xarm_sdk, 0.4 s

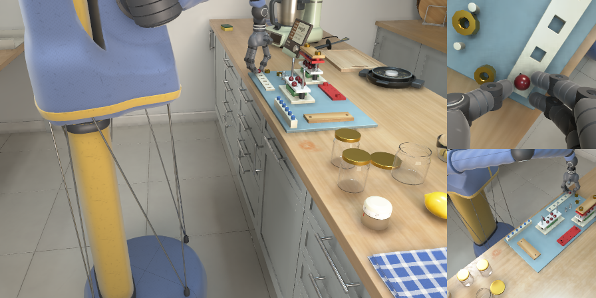R 710 302 962, 1 0 -100, -98 -18 -1, 21, tips 0 -22 177, 15 21 178, -15 21 178. Base. Camera -199 -1279 1518, 37 80 -48, 91 -42 0
arm.set_servo_cartesian([710.3, 302.1, 962.3, -179.5, -0.2, -79.8])
arm.set_gripper_position(117)
arm.move_thumb(0.0, -22.4, 176.7)
arm.move_index(15.2, 21.3, 177.8)
arm.move_middle(-15.2, 21.0, 177.7)
base.move(0.0, 0.0, 0.0)

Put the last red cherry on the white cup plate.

arm.set_servo_cartesian([710.0, 301.9, 962.3, -179.5, -0.2, -79.8])
arm.set_gripper_position(68)
arm.move_thumb(0.0, -17.7, 176.8)
arm.move_index(15.2, 17.3, 177.8)
arm.move_middle(-15.2, 17.0, 177.7)
